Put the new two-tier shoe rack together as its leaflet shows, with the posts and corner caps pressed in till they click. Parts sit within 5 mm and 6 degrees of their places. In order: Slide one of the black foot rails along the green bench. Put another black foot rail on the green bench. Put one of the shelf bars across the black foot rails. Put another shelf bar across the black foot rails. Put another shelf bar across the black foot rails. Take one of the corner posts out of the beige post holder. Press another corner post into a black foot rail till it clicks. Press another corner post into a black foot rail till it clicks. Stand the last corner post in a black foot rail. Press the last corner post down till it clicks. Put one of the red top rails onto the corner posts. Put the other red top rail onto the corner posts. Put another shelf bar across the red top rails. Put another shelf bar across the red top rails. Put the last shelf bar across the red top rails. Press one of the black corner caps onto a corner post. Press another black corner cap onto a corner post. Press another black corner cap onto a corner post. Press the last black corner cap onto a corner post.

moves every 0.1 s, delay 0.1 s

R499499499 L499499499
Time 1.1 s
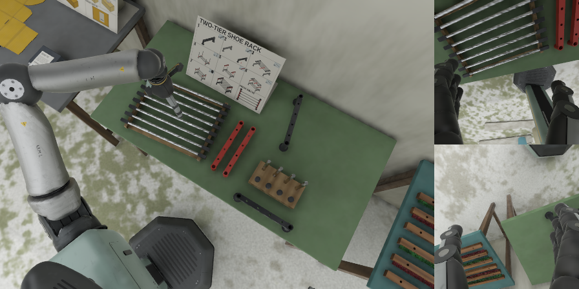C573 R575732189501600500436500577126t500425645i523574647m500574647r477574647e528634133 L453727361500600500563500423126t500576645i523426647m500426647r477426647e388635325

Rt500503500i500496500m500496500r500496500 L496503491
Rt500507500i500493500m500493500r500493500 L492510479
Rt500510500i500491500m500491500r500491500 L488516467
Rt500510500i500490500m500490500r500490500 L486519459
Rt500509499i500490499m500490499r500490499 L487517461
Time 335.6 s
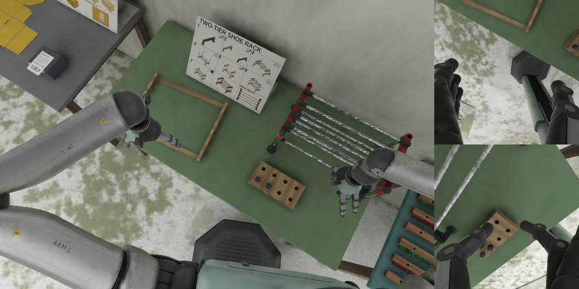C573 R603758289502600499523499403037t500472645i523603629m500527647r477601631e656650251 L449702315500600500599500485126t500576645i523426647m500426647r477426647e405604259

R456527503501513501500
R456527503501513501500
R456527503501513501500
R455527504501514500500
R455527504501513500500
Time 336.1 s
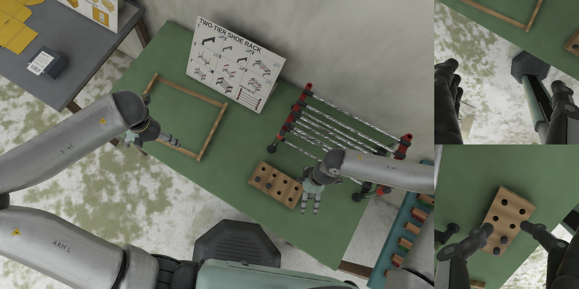C573 R578773292500600500497500400037t500472645i523603629m500527647r477601631e639661270 L449702315500600500599500485126t500576645i523426647m500426647r477426647e405604259

R456526503501513501500e462524520
R456526503501513501500
R461523503501512501500
R468519502501509501500
R478513501501506500500
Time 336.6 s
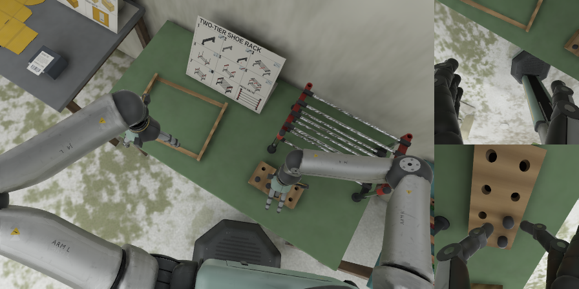C573 R555787294500600500473500404037t500472645i523603629m500527647r477601631e618675281 L449702315500600500599500485126t500576645i523426647m500426647r477426647e405604259

R489506500501504500500
R498501499
hold
hold
hold
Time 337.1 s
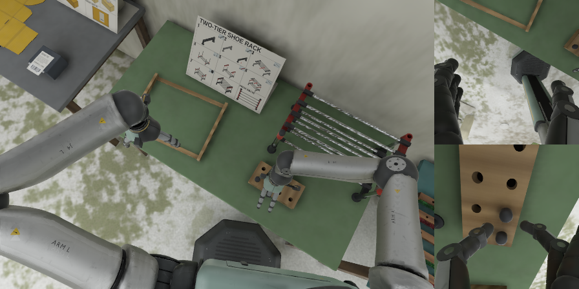C573 R551790295500600501469501405037t500472645i523603629m500527647r477601631e612679282 L449702315500600500599500485126t500576645i523426647m500426647r477426647e405604259

hold
R501500499
R502500499
hold
hold
R501499499
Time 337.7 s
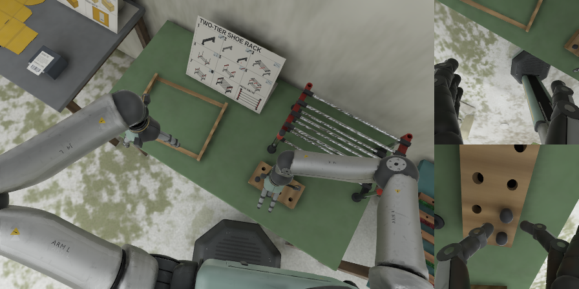C573 R551790295500600501469501405037t500472645i523603629m500527647r477601631e613679282 L449702315500600500599500485126t500576645i523426647m500426647r477426647e405604259

hold
R501504499
R501512500
R501517500
R501518500
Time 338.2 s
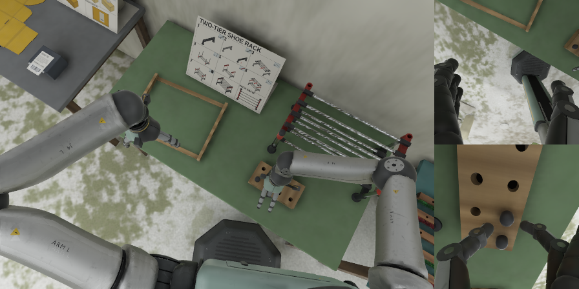C573 R551793295500600501469501405037t500472645i523603629m500527647r477601631e612681282 L449702315500600500599500485126t500576645i523426647m500426647r477426647e405604259

R500514499t500503500m500496500
R500507499t500504500m500495500
R501502499t500504500m500495500
Rt500504500m500495500
Rt500504500m500495500
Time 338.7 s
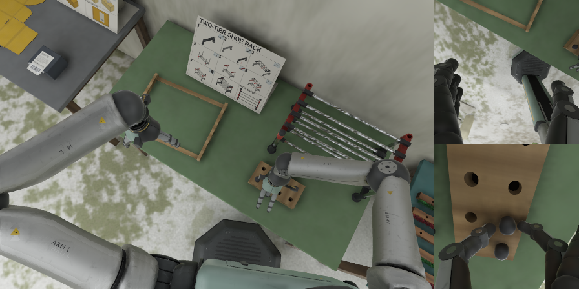C573 R551798295500600501469501405029t500475645i523603629m500522647r477601631e610684281 L449702315500600500599500485126t500576645i523426647m500426647r477426647e405604259

Rt500504500m500495500
Rt500504500m500495500
Rt500504501m500499500
Rt500505498m500490496r500501499
Rt500517493i500497503m500472486r500499501
Rt500527485i500494505m500458473r500495504
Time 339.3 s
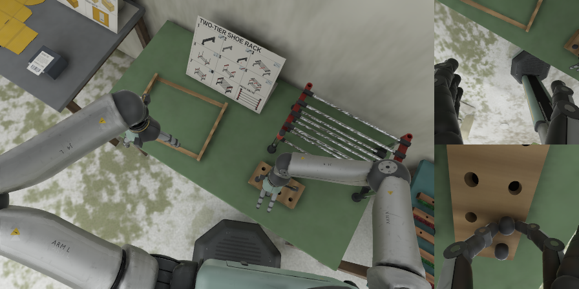C573 R551798295500600501469501405021t500480645i523603629m500518647r477601631e610684281 L449702315500600500599500485126t500576645i523426647m500426647r477426647e405604259

Rt500530483i500492506m500456470r500493506
Ri500494505m500456471r500493505
R501494499t500529485i500494505r500494505
R501483499t500528485i500493505m500455470r500493504
R501476499i500495504r500493504e504485504
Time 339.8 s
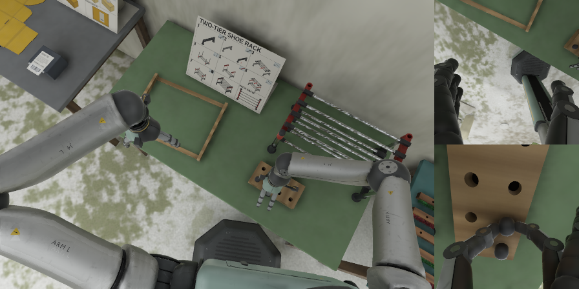C573 R551798295500600501469501405017t500482643i523594636m500517646r477592637e611684281 L449702315500600500599500485126t500576645i523426647m500426647r477426647e405604259

R502474500e505483504
R504473503499502500500i500497502r500493504e507482503
R505472506499505500500
R510469510500508500500
R514467515500511500500
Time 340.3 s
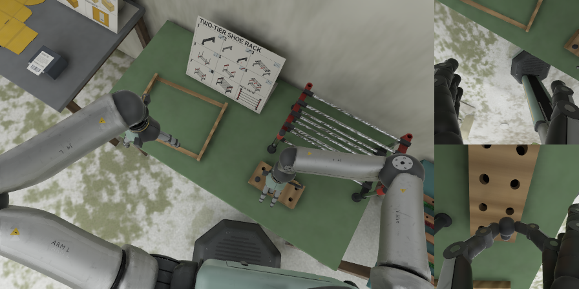C573 R552784297500600501466500406017t500482643i523588641m500517646r477583643e614675282 L449702315500600500599500485126t500576645i523426647m500426647r477426647e405604259

R517466520500513500500
R517465521500513500500
R517464521499514500500
R517465520499514500500e510476498
R517466520500513500500e505468501
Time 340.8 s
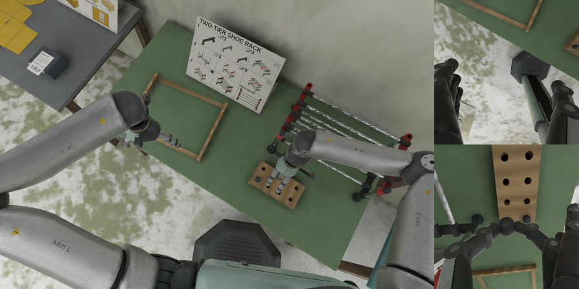C573 R561765307499600500445500417017t500482643i523587641m500517646r477581644e622664281 L449702315500600500599500485126t500576645i523426647m500426647r477426647e405604259

R518465521500513499500e504468500
R518464522500514499500e502466499
R517465520500514500500e500464498
R518468521500514500500e500468497
R518473521500514500500e500479497
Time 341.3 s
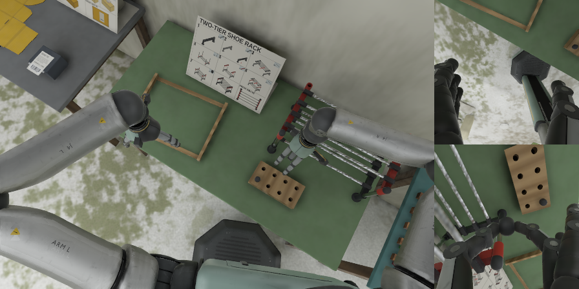C573 R571745320500600500424500435017t500482643i523587641m500517646r477581644e625643279 L449702315500600500599500485126t500576645i523426647m500426647r477426647e405604259

R519480522500515500500
R519490521500514499500
R519495522500514499500
R519497522500515500500
R518497522500515500500
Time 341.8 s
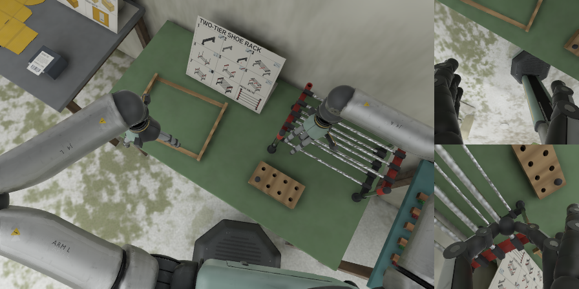C573 R580737331500600500410500456017t500482643i523587641m500517646r477581644e625640279 L449702315500600500599500485126t500576645i523426647m500426647r477426647e405604258

R519497522501515500500
R517498519501513500500
R514498515500511499500e490501505
R509498510500507499500e490496504
R504498504501503500500
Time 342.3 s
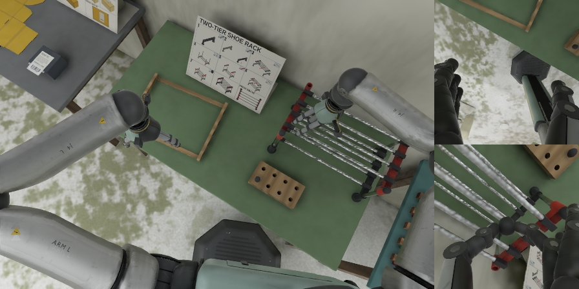C573 R590736343500600499402500482017t500482643i523587641m500517646r477581644e621641281 L449702315500600500599500485126t500576645i523426647m500426647r477426647e405604258

hold
hold
hold
hold
hold
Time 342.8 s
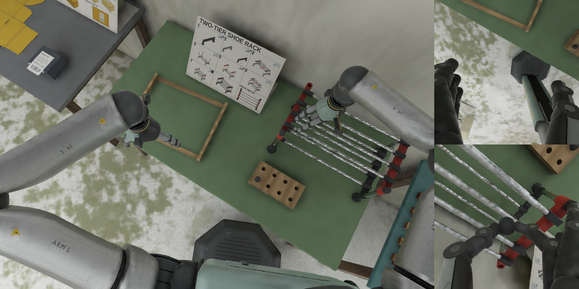C573 R590736344500600500401500483017t500482643i523587641m500517646r477581644e621641281 L449702315500600500599500485126t500576645i523426647m500426647r477426647e405604258

B507504500
B518510500
B529517500
B537521500
B542524499
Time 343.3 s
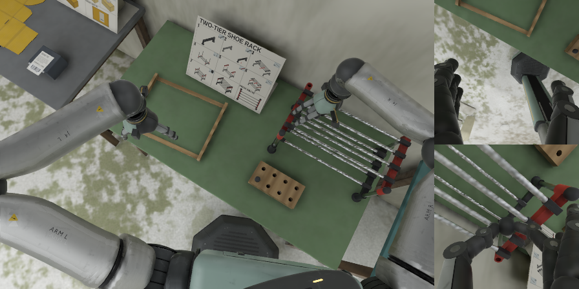C573 R587736352499600500401500483017t500482643i523587641m500517646r477581644e618641288 L446701323499600500599501485126t500576645i523426647m500426647r477426647e403604266

B541523499
B534520500
B524514500
B512507500
hold
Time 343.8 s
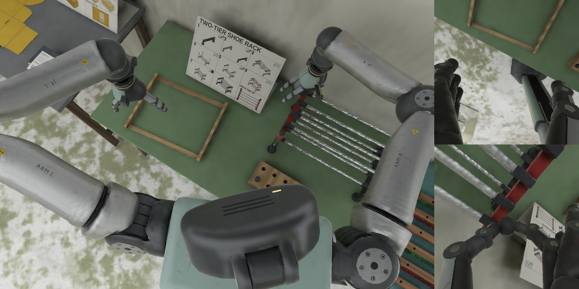C573 R578737374500600500401500483017t500482643i523587641m500517646r477581644e611641309 L437702345500600499599500485126t500576645i523426647m500426647r477426647e394604286

hold
hold
hold
hold
hold
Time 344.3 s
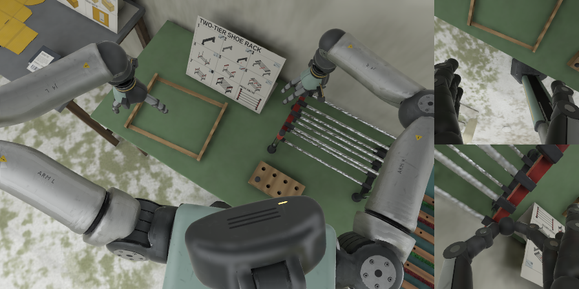C573 R579736372500600500401500483017t500482643i523587641m500517646r477581644e610641310 L438702344500600500599500485126t500576645i523426647m500426647r477426647e394604288

R500499498
hold
hold
R507499506
R512501517
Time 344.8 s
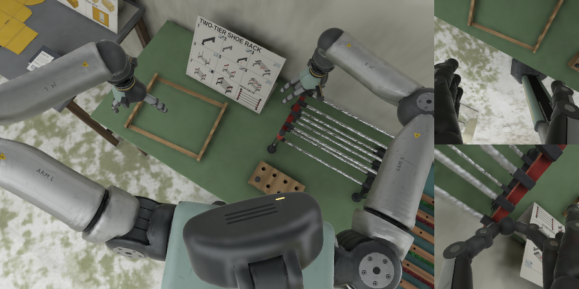C573 R579736372500600500401500483017t500482643i523587641m500517646r477581644e610641310 L438701343500600500599500485126t500576645i523426647m500426647r477426647e394604287

R514501521
R514501520
R515500519
R514501517
R512505514
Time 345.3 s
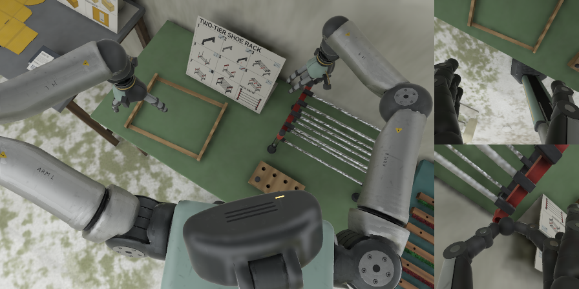C573 R587737384500600499401500483017t500482643i523587641m500517646r477581644e603643313 L438702344500600500599500485126t500576645i523426647m500426647r477426647e394604287

R509510511
R506515507
R504516502
R503511499
R501503498
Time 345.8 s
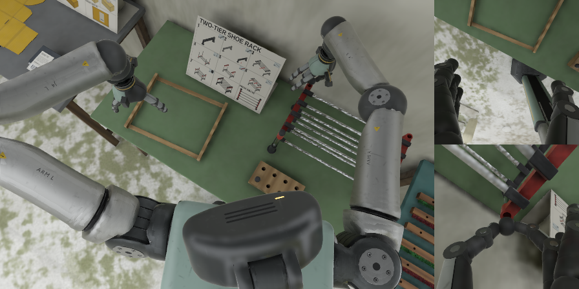C573 R590745389500600499401500483017t500482643i523587641m500517646r477581644e594651317 L438702344500600500599500485126t500576645i523426647m500426647r477426647e394604287

hold
hold
hold
hold
hold
R500500496
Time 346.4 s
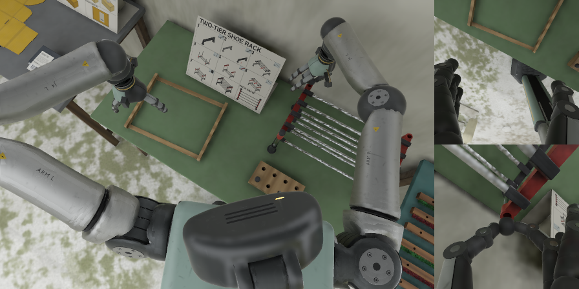C573 R590745389500600500401500483017t500482643i523587641m500517646r477581644e594651317 L438702344500600500599500485126t500576645i523426647m500426647r477426647e394604287

hold
R501499497
hold
hold
R501500498
R501502498500500501500
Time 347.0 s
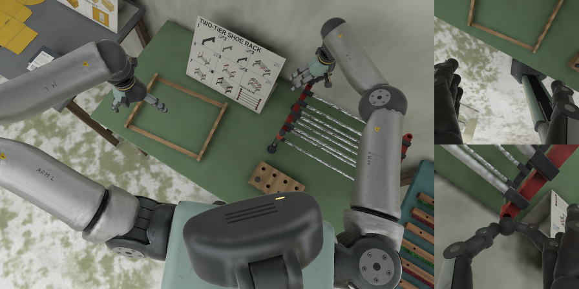C573 R590745389500600500401500483017t500482643i523587641m500517646r477581644e594651317 L438702344500600500599500485126t500576645i523426647m500426647r477426647e394604287

R501504498
R501505497
R500504497
R501504497
R501504498
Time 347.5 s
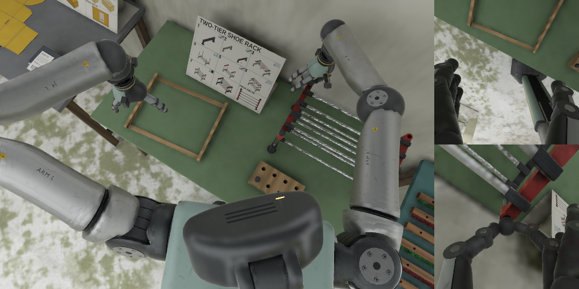C573 R590747389499600500401499483017t500482643i523587641m500517646r477581644e594653317 L438702344500600500599500485126t500576645i523426647m500426647r477426647e394604287

R501505498
R500505497
R500504497
R501504498
R501504498
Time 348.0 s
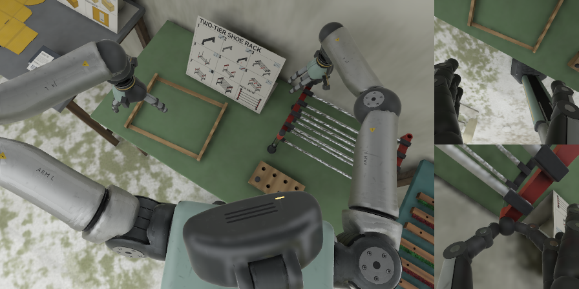C573 R590750389499600500401499484017t500482643i523587641m500517646r477581644e593654317 L438702344500600500599500485126t500576645i523426647m500426647r477426647e394604287

R501504497
R501506497
R501508497
R501510497
R501511496499500500500
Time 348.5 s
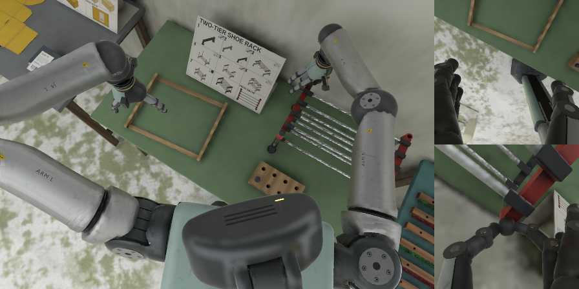C573 R590751389499600500401499484017t500482643i523587641m500517646r477581644e592656317 L437702344500600500599500485126t500576645i523426647m500426647r477426647e394604287

R501513496
R501500499500500500500
R501500498
hold
hold
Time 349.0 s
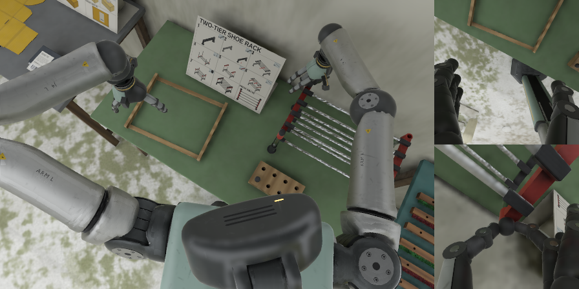C573 R590751390498600500401498484017t500482643i523587641m500517645r477581644e592656317 L438702344500600500599500485126t500576645i523426647m500426647r477426647e394604288

R501501497500500500500
hold
R501501497t500522490m500464481r500499500
R501500496499500500500t500508497m500487495
Rt500499500m500499500r500501500
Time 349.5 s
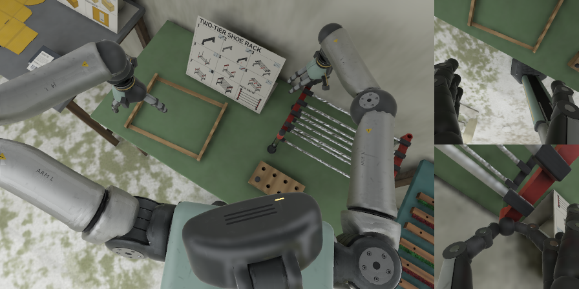C573 R590751389498600500401498484017t500482643i523587641m500517646r477580644e592656317 L438702344500600500599500485126t500576645i523426647m500426647r477426647e394604287

Rm500501500r500501500
hold
Rt500499500
R501498497t500498500m500502500
R501487497t500492500i500505497m500508500r500507496
R500474497t500490501i500508494m500510500r500512493
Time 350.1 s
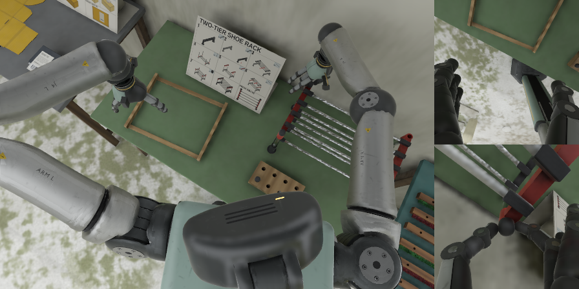C573 R590750389498600499401498484024t500478644i523587641m500520646r477581644e592655317 L438702344500600500599500485126t500576645i523426647m500426647r477426647e394604287

R494470495501498500500t500493501i500511492m500507500r500516489
R485476491500496500500t500498501i500510492m500502500r500513490
R470486486500493500500i500508494r500508494
R456496481500491500500r500506495
R452505477500490500500i500503497
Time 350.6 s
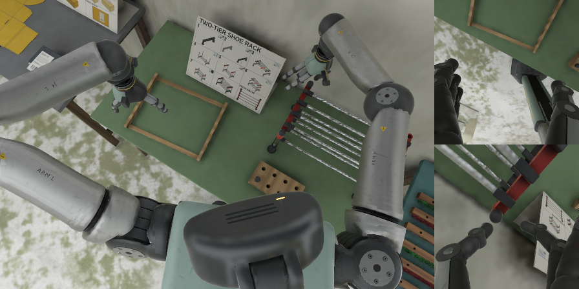C573 R583739387499600500403499478038t500471645i523599632m500527646r477599632e596646316 L438702344500600500599500485126t500576645i523426647m500426647r477426647e394604287

R453510474500489500500r500502498
R458517471500489500500e498503501
R463522469500490501500
R466524466500490501500
R468525464500490500500
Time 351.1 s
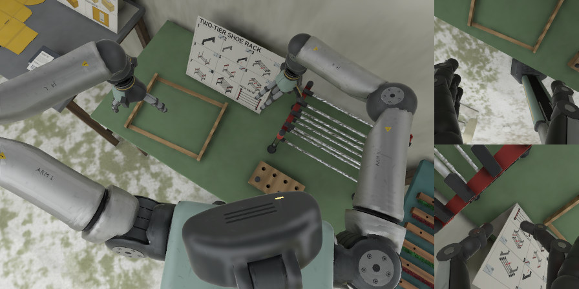C573 R556747371499600500410499457038t500472645i523602629m500527646r477602629e597648316 L438702344500600500599500485126t500576645i523426647m500426647r477426647e394604287

R472524462500490500500
R474525459499490501500
R478524457500490501500
R481524455500490500500e497512501
R486524453500490500500e500511499
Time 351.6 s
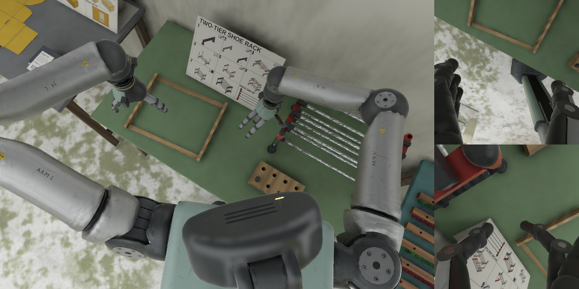C573 R542760353499600500418499442038t500472645i523602629m500527646r477602629e597654316 L438702344500600500599500485126t500576645i523426647m500426647r477426647e394604287

R490524452500490500500e501514499
R495525450500490500500e504516498
R499524453500490500500e503516498
R502526453500490501500e503519497
R505527452500490500500
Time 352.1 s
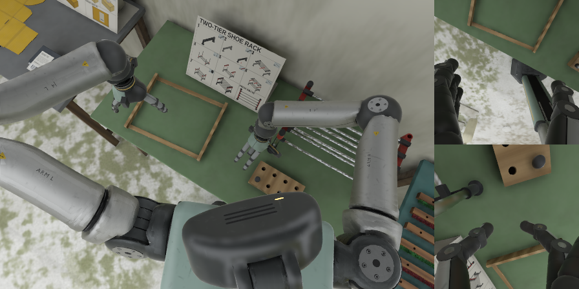C573 R537773328500600500431500428038t500472645i523602629m500527646r477602629e597662315 L438702344500600500599500485126t500576645i523426647m500426647r477426647e394604287

R507527452499490500500
R507525456500491500500
R506520465500493500500
R505514474500495500500
R503507486500497501500
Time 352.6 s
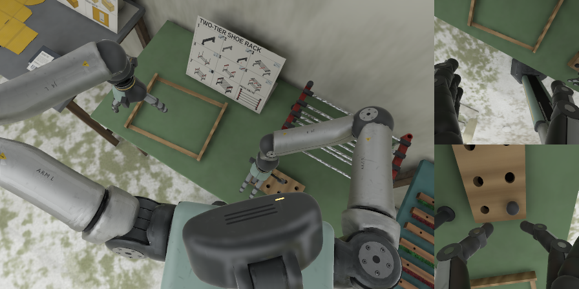C573 R539787304500600500444500417038t500472645i523602629m500527646r477602629e599673313 L438702344500600500599500485126t500576645i523426647m500426647r477426647e394604287

hold
R501500500500500500500
hold
R500500499
R499507501
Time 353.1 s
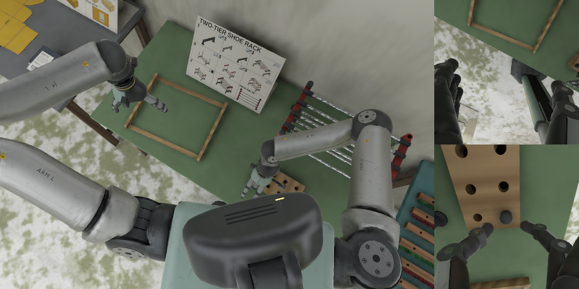C573 R540789301500600500446500416038t500472645i523602629m500527646r477602629e599675313 L438702344500600500599500485126t500576645i523426647m500426647r477426647e394604288

R499515503
R499519502
R500519500t500501500e502521492
R501513499t500505500m500496500e505518492
Re503506497
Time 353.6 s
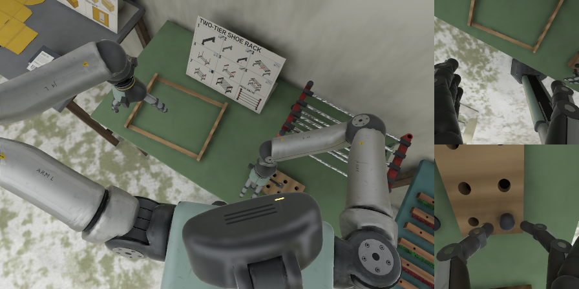C573 R539798303500600500446500416037t500472645i523602629m500527646r477602629e599683310 L438702344500600500599500485126t500576645i523426647m500426647r477426647e394604288

R501500499t500504500m500496500
Rt500504500m500496500
Rt500504500m500496500
Rt500504500m500496500
Rt500504500m500496500
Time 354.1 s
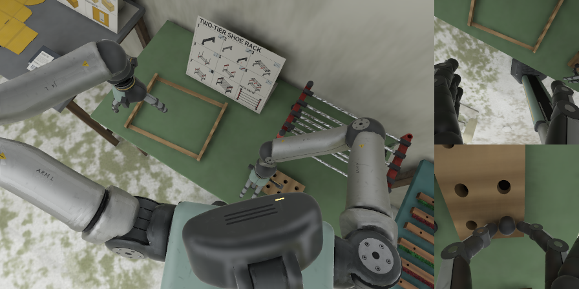C573 R539799302500600500446500416025t500478645i523602629m500521646r477602629e599683310 L438702344500600500599500485126t500576645i523426647m500426647r477426647e394604288

Rt500502500m500496500
Rt500511496i500498502m500484494r500498502
Rt500522490i500494505m500467483r500494505
Rt500531483i500494505m500457472r500494505
Ri500494505r500494505
Rt500528485i500494505m500459475r500494505
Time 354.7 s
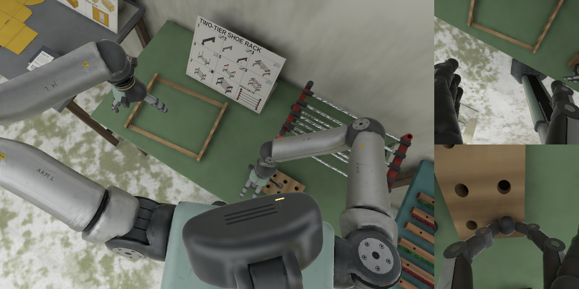C573 R539799302500600500446500416018t500482644i523598633m500517645r477598633e599683310 L438702344500600500599500485126t500576645i523426647m500426647r477426647e394604288

Rt500522490i500493505m500466482r500493505
Rt500516494i500493505m500474488r500493505
Rt500513495i500493504m500478491r500493504
Ri500493504r500494503
Rt500514495r500496503
